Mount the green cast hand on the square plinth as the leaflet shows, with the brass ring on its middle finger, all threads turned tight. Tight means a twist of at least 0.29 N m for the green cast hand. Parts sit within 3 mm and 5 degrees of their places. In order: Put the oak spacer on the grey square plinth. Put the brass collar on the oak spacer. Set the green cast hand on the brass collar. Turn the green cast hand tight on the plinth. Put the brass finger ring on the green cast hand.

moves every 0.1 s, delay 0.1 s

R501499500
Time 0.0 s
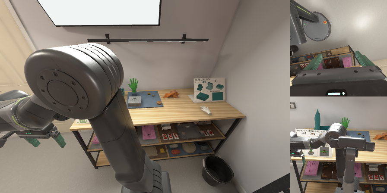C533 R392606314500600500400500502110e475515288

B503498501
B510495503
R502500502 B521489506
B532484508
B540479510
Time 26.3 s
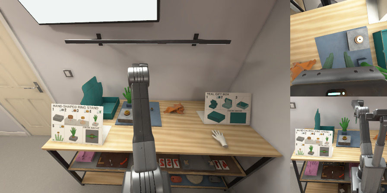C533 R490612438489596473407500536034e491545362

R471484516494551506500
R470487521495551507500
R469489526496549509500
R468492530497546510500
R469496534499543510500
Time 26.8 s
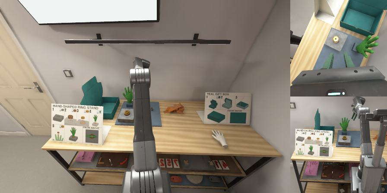C533 R473605449458590488473500596034e493546363

R470499537501541510500
R471502540503539510500
R472505543504536510500
R476506540504530509500
R482506532504522507500
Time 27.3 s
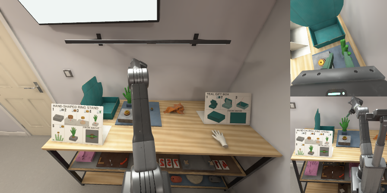C533 R457606471446580525543501590034e488547364

R489504521504514504500
R495502509
hold
hold
hold
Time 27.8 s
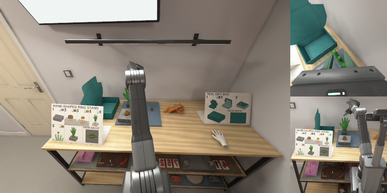C533 R453608479447577537557500582034e486548364

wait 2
R501509499500501500500
R501519499
R501524499
R501522499
R501512499
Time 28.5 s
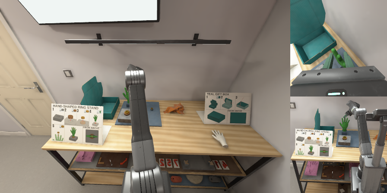C533 R454616479448577537558500581034e486550366

R501503499
hold
R500499499501500500466
R500499499
hold
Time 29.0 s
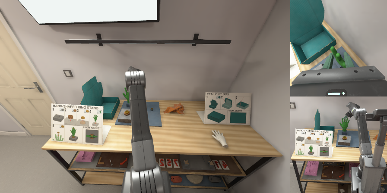C533 R454618479448576538558500581034e486550366

hold
hold
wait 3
R501492499
R501484499
R501472499
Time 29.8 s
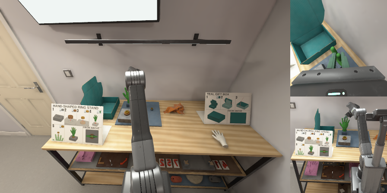C533 R454617479448577537558500581015e486549365

R501464497
R501468498
R501478499
R501488499
hold
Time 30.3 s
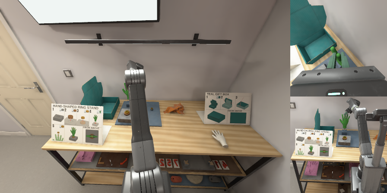C533 R454604479448577537558500581015e486547363

hold
hold
R500496488500497501500
R500494475500493501500
R501490459500489500500
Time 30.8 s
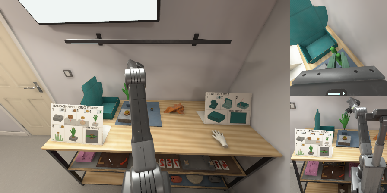C533 R454603473446576535554500584015e487544360

R500487448500485500500
R500484442500483500500
R500484442500483500500
R500489441500483500500
R500496443500484500500
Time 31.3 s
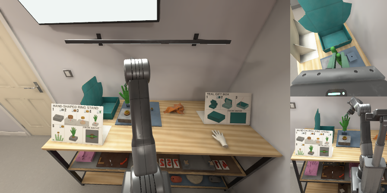C533 R453597444438576518527500596015e491529343

R501500454500487500500
R500501468500490500500
R501501483
hold
hold
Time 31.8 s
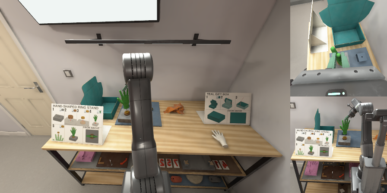C533 R453598430437577509513500599015e492525335

R500498499
hold
hold
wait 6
R501500499500499501500
R501503500
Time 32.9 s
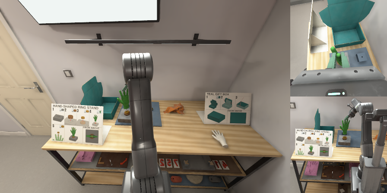C533 R453599430436577508513500599015e492525336

R501504500500499501500
R500503499
R501502498
R501503498
R501504499
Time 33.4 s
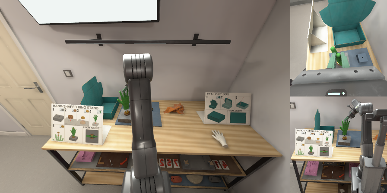C533 R453601431435576508512500599015e492525337

R500504499
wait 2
R500500499
R500497499
R500494499
R500491498
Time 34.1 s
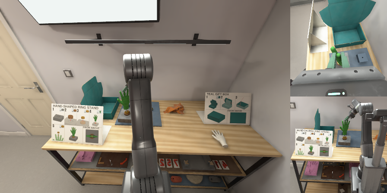C533 R453600431436576508512500599015e492526337

R500491498
hold
hold
hold
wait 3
R503499498
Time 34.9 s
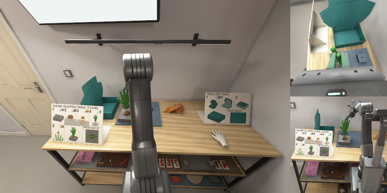C533 R453599431436576508512500599015e492525336

R504501498500501500500
R504502498
R502503499
R501503499
R501503499
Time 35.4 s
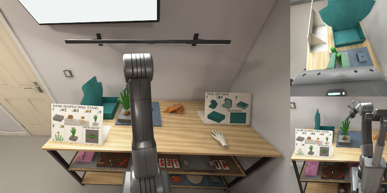C533 R454601430436576508513500599015e492525336

hold
R500503499
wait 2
R500500499
R500496499
R500493499
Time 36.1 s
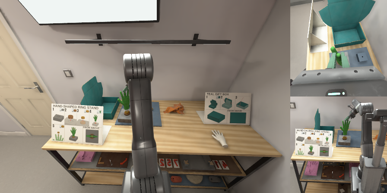C533 R454600431436576508513500599015e492525337

R500490498
R501491498
R501495498
hold
hold
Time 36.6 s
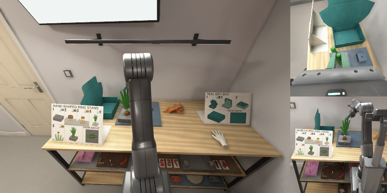C533 R454598430436577508513500599015e492525336

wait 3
R499500499
R496502500501499500500
R497503500
R499503499
R501503499
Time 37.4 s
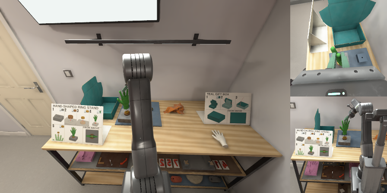C533 R453600431436577508512499599015e492525336

R501503499
R501504499
hold
hold
hold
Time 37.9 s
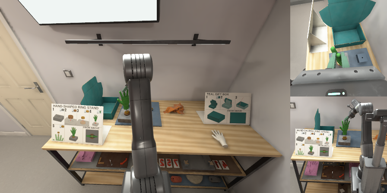C533 R453601431436576508512499599015e492526337

R500500499
R500497499
R500493499
R500491498500500500500
R500491498
R501495498
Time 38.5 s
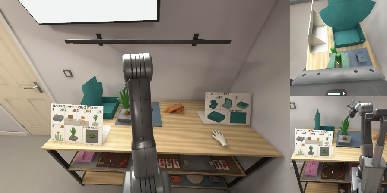C533 R452599431436577508512500599015e492525336

hold
hold
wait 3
R501500498
R502502497
R502503497
